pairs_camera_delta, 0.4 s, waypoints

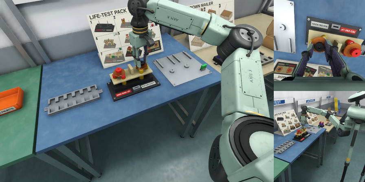R 23 -147 667, 6 67 74, -84 43 -33, 34. Base. Camera 517, -5 -67 -74

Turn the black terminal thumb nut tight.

position x=+0 y=+0 z=+0 rotation rx=+0.0 ry=-0.2 rz=-0.2 grip=-14 | base forward=+0 left=+0 turn_left=+0.0
